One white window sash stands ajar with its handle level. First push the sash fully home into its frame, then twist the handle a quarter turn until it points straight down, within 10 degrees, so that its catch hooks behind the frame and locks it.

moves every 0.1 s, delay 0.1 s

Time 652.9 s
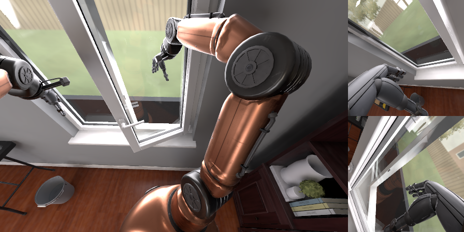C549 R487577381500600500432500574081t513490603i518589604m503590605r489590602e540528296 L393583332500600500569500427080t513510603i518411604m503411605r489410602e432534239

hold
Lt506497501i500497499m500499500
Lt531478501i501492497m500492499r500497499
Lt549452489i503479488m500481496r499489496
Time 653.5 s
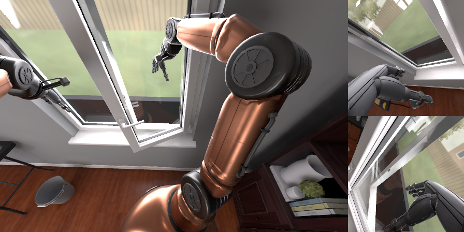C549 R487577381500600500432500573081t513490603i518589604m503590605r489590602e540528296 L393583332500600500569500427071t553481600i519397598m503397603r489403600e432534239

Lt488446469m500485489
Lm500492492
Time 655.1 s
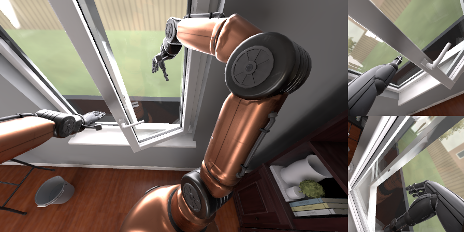C549 R487577381501600500432500573081t513490603i518589604m503590605r489590602e540528296 L420618328502600507520506402024t546413562i522382584m503371585r485378581e430533236

L527537501507513501500
L522531503507510501500
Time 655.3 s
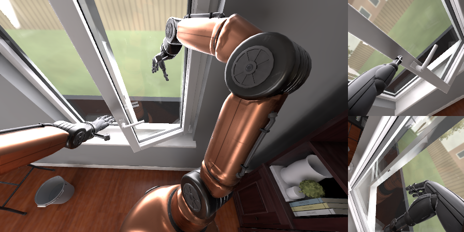C549 R487577381501600500432500573081t513490603i518589604m503590605r489590602e540528296 L427627328502599511509511401024t546413562i522382584m503371585r485378581e434534242

L515523505507507502500
L509515505506505502500
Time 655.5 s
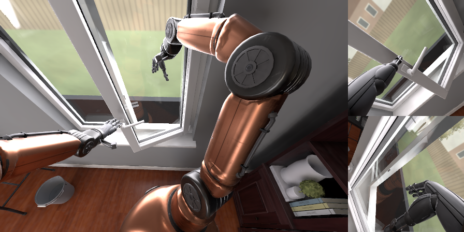C549 R487577381500600500432500573081t513490603i518589604m503590605r489590602e540528296 L431633329501599516503516401024t546413562i522382584m503371585r485378581e438535248

L504508504504503501500
hold
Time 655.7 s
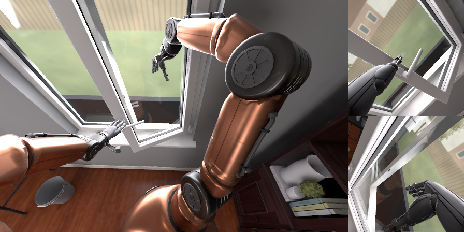C549 R487577381500600500432500573081t513490603i518589604m503590605r489590602e540528296 L432636330501598520499520402024t546413562i522382584m503371585r485378581e440536250

hold
hold
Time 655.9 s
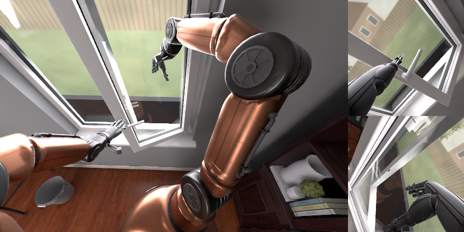C549 R487577381500600500432500573081t513490603i518589604m503590605r489590602e540528296 L432636331501598521498521402024t546413562i522382584m503371585r485378581e440537250

L500500501
L496502507501500500500
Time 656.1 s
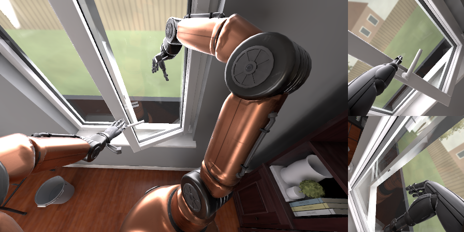C549 R487577381500600500432500573081t513490603i518589604m503590605r489590602e540528296 L432636331501598521499521402024t546413562i522382584m503371585r485378581e440537251

L492505514503500500500
L490507518504500500500
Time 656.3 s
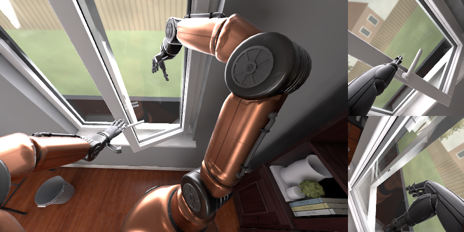C549 R487577381500600500432500573081t513490603i518589604m503590605r489590602e540528296 L432637332501598522498522402024t546413562i522381584m503371585r485378581e439537252

L490507519505500500500
L489506523505500500500
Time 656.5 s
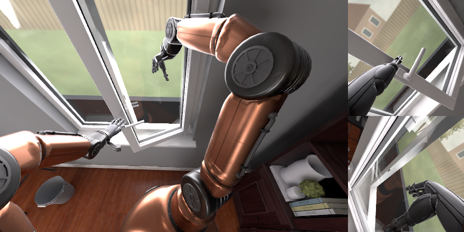C549 R487577381500600500432500573081t513490603i518589604m503590605r489590602e540528296 L429639337501597525498525403024t546413562i522381584m503371585r485378581e437541256

L487505529506500500500e495518519
L486505537508500500500m499500500r499501501
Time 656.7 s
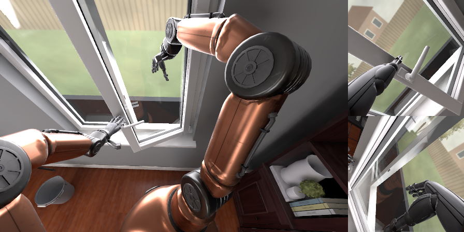C548 R487577381500600500432500573081t513490603i518589604m503590605r489590602e540528297 L426640343501596529498529404024t546413562i522381584m505372586r486379582e436545260

L485506542508500500500r499499500
L486506544508500499500
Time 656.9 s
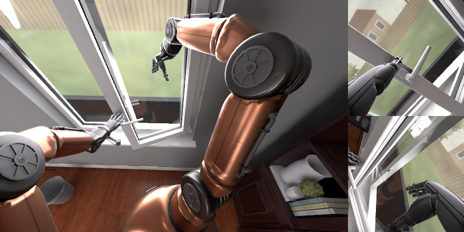C548 R487577381500600501432500573081t513490603i518589604m503590605r489590602e540528297 L424641349501594534498534406023t546413562i522381584m505372587r485379582e435548263

L488506544508500499500m498499499
L490506543509500500500
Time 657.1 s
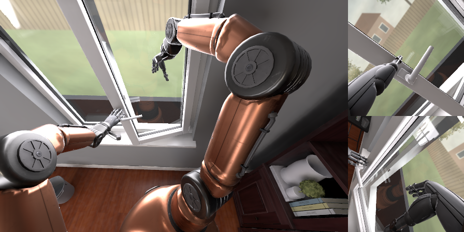C549 R487577381501600500432500573081t513490603i518589604m503590605r489590602e540528296 L421642361501591541498541409024t546413562i522381584m505372586r485378581e432558269

L492505543509500500500m499499499
L494505544509500500500i500500499
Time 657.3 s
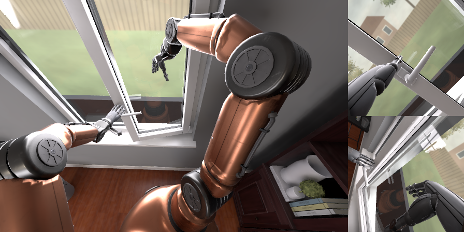C549 R487577381501600500432500573081t513490603i518589604m503590605r489590602e540528296 L419643368501589545498545411024t546413562i522381584m504372586r485378582e431562272

L495505544508500500500
L496504540507500500500
